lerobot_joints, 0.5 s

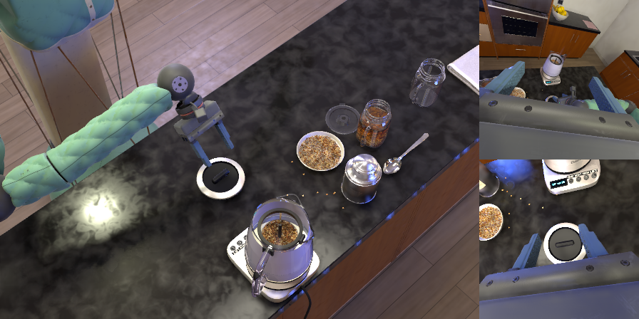R joints 65 28 -75 117 -148 94 76, 750 32 137, 64 3 -76, 4 -100 0, 64. L joints 63 49 -16 135 66 -88 -137, 634 241 576, 82 -44 -37, -42 -90 13, 110. Torso joints 764. Camera 1465 -472 1470, -42 34 -84, 65 76 -2
{"right_j1.pos": 65.4, "right_j2.pos": 27.6, "right_j3.pos": -74.7, "right_j4.pos": 117.2, "right_j5.pos": -148.5, "right_j6.pos": 94.2, "right_j7.pos": 76.2, "right_grip.pos": 58, "left_j1.pos": 62.9, "left_j2.pos": 48.9, "left_j3.pos": -15.6, "left_j4.pos": 135.4, "left_j5.pos": 66.1, "left_j6.pos": -88.1, "left_j7.pos": -136.9, "left_grip.pos": 100, "t1.pos": 763.9}

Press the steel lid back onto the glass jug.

{"right_j1.pos": 62.0, "right_j2.pos": 27.7, "right_j3.pos": -77.1, "right_j4.pos": 117.2, "right_j5.pos": -152.8, "right_j6.pos": 92.8, "right_j7.pos": 78.1, "right_grip.pos": 58, "left_j1.pos": 62.9, "left_j2.pos": 48.9, "left_j3.pos": -15.6, "left_j4.pos": 135.4, "left_j5.pos": 66.0, "left_j6.pos": -88.1, "left_j7.pos": -136.9, "left_grip.pos": 100, "t1.pos": 763.9}
